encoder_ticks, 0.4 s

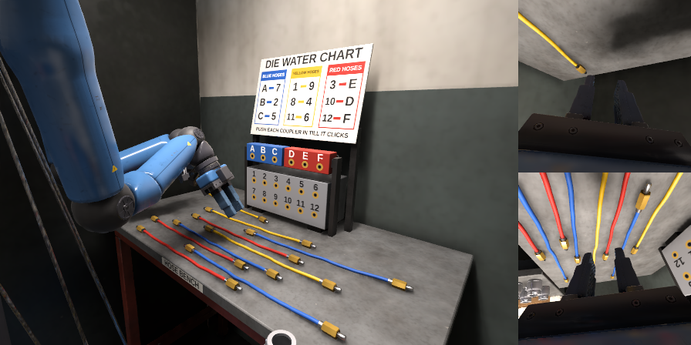R joints -39 5 106 -36 -109 88, 451 -73 113, 34 -44 -83, 86 50 9, 30. L joints -1 -4 113 -37 -90 57, 468 341 110, 28 59 -75, -89 45 3, 30. Torso joints 769. Base. Camera 94 -711 384, 55 80 -22, 83 -56 1
1600,2108,3257,1635,813,3046,30,2034,2006,3333,1628,1026,2701,30,769,0,0,2048

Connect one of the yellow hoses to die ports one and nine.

1599,2105,3263,1634,811,3046,30,2032,2002,3338,1627,1024,2702,30,769,50,15,2083
